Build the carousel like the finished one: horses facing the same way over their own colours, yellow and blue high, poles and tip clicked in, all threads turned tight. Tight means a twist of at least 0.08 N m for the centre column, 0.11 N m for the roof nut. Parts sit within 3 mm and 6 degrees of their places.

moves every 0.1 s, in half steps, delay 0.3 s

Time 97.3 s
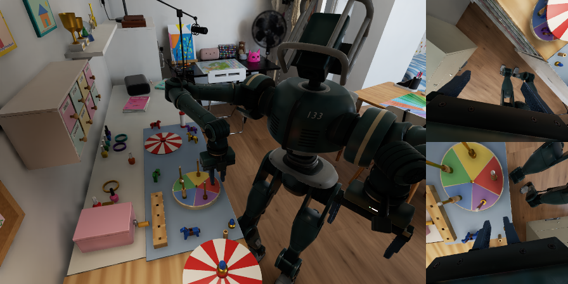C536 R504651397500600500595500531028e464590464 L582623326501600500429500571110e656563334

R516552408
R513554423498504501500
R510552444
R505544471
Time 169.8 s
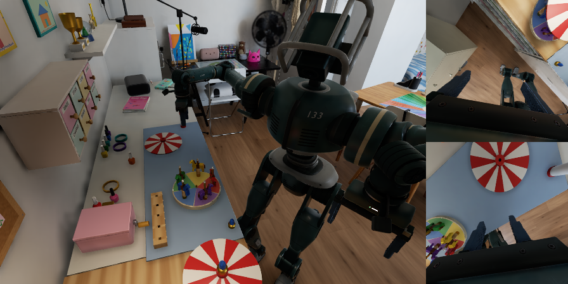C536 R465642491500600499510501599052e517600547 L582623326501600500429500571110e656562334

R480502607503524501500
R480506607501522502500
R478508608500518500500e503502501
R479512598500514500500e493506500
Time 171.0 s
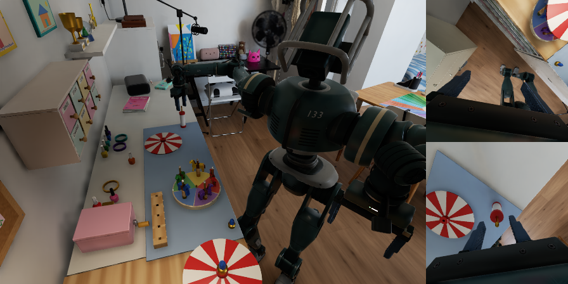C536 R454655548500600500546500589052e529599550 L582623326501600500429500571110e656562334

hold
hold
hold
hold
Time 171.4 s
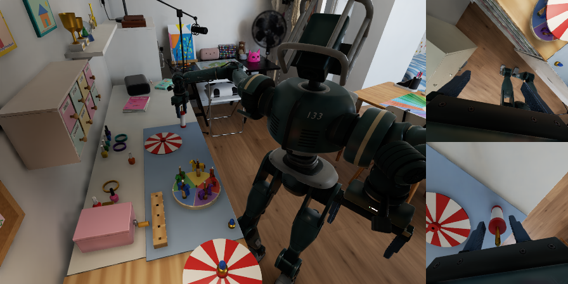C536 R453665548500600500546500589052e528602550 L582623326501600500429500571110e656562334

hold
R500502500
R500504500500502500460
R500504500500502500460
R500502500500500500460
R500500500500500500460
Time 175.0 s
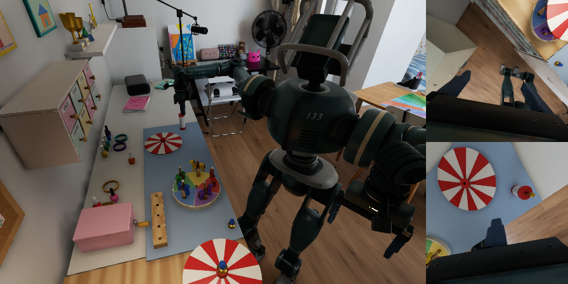C536 R460648521500600500518500598000e529598550 L582623326501600500429500571110e656563334

R498492504500500500540
R496482512500502500540
R488474533500510500539
R482472554500518500500
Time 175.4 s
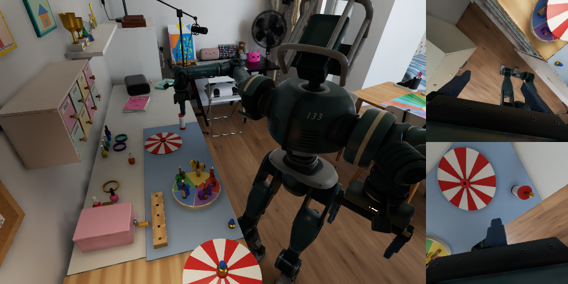C536 R460648521500600500518500598002e529598550 L582623326501600500429500571110e656563334

R475478570500522500500
R473486578500522500500e485500498
R477500566500518500500
R484514546500512500500
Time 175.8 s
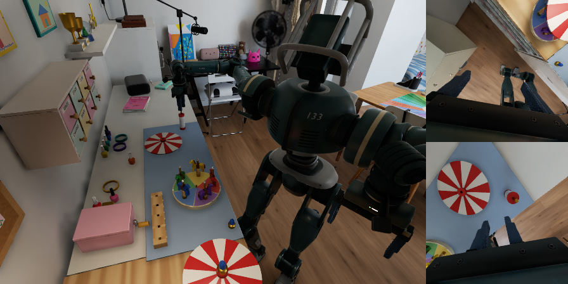C536 R457643528500600500525500597034e529597550 L582623326501600500429500571110e656563334

R491522524
R498522508
R500514500
hold
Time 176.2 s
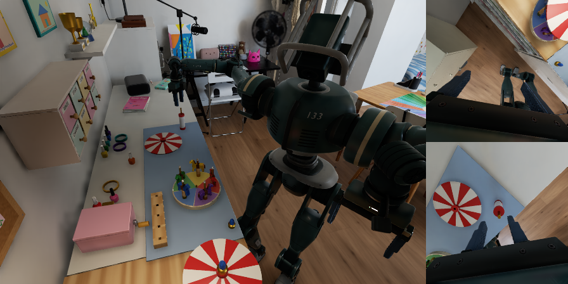C536 R452643542500600499537501593046e527597549 L582623327501600500429500571110e656563334

hold
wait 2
R500506500
R503514501
R506528499
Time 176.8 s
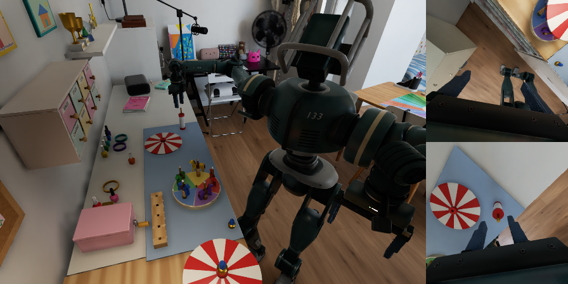C536 R452646543500600499538500593046e527597549 L582623326501600500429500571110e656563334

R509542499503500501500
R507550500e508514502
R503552501500500500500e506518501
R500552500
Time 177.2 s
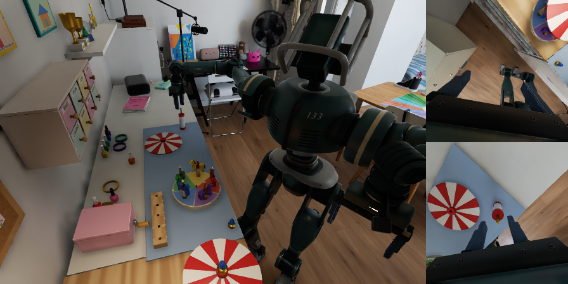C536 R453649542500600499538500593046e528598550 L582623326501600500429500571110e656563334

R500546500
R500532500
R500520500
R500510500
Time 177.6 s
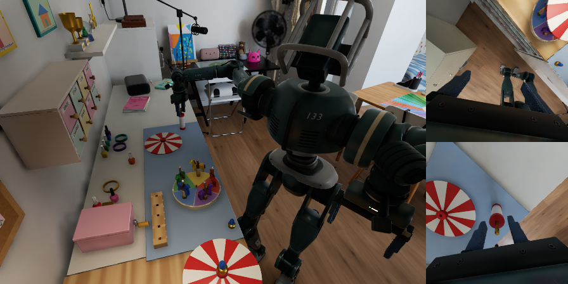C536 R453659543500600500538500593046e528600550 L582623326501600500429500571110e656563334

hold
hold
hold
hold
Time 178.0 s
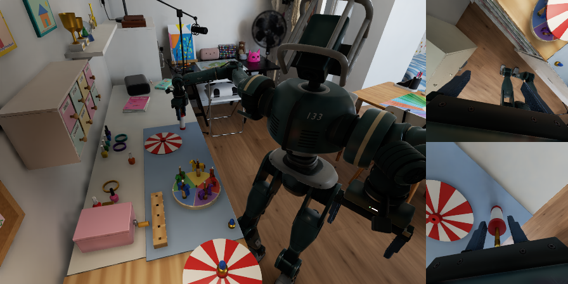C536 R453665543500600500538500593046e528601550 L582623326501600500429500571110e656563334

R500500500500500500460
R500502500500500500460
R500502500500500500460
R500500500500500500466
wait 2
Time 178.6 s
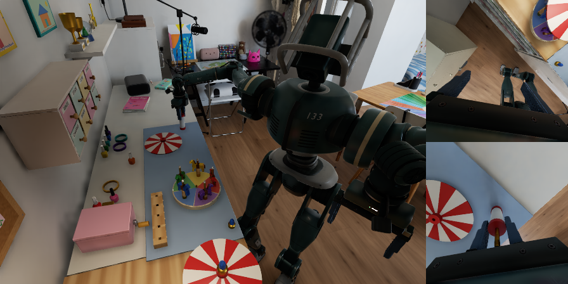C536 R453666543500600500538500593033e528601550 L582623326501600500429500571110e656563334

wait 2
R501490497
R503476489
R508462467500496500500e506498501
R513454442500490500500
R515450422499480498500
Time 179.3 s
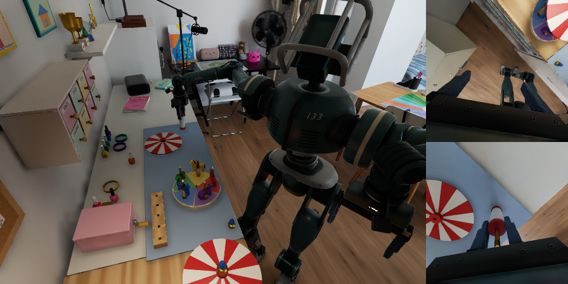C536 R453664542500600500538500593033e528601550 L582623327501600500429500571110e656563334

R520452415499472498500
R518456416500468500500e489498497
R516462424498466501500
R516466427497464499500
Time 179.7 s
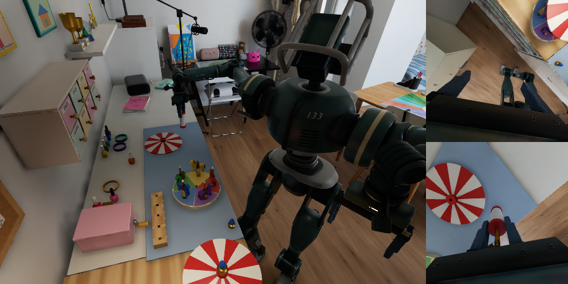C536 R456654529500600500527500596033e529599550 L582623326501600500429500571110e656562334

R517470428499462498500
R516472427499462498500
R516470427500464500500e464502492
R516470427500464500500e459510490 L500500500
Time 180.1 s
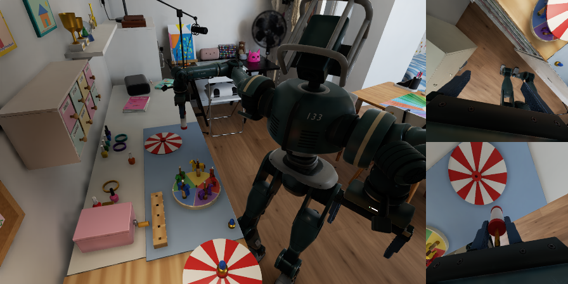C536 R460647514499600500505500600033e527598549 L582623327501600500429500571110e656563335

R516472427500464500500
R516476427499464498500
R516476427499464498500
R516476424497464499500
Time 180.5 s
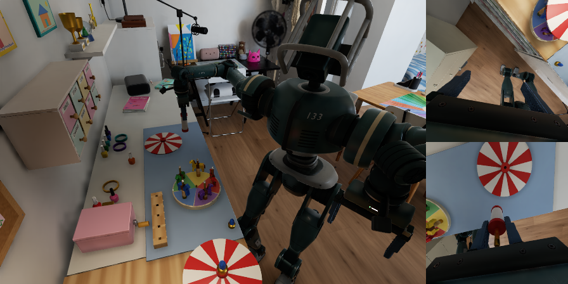C536 R464639496499600501474499596033e519599548 L582623326501600500429500571110e656563335

R516478424498464501500
R517478426500464500500
R516480424500464500500
R516482424500464500500
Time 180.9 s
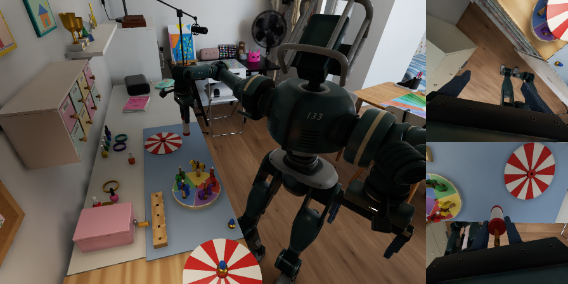C536 R468634480499600500448500586033e507599543 L582623326501600500429500571110e656563334

R518484423499462498500
R518486423499462498500
R515488422498464501500
R517492421498464501500
